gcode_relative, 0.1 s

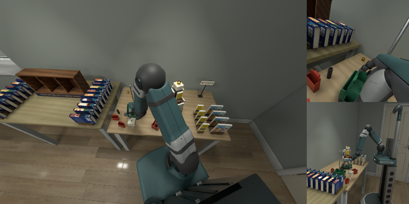R 540 183 161, 17 38 -91, 98 -12 13, 72, tips 15 -12 123, 16 106 124, 6 43 74. Base. Head -19 50. Camera 13 148 873, 60 -21 -77, -32 -95 0

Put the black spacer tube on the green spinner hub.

G91 G1 X7.2 Y9.3 Z-1.0 A0.4 B0.4 C0.2 S52.9
M100 (thumb) 0.0 8.5 1.0
M100 (index) -0.5 -9.0 1.0
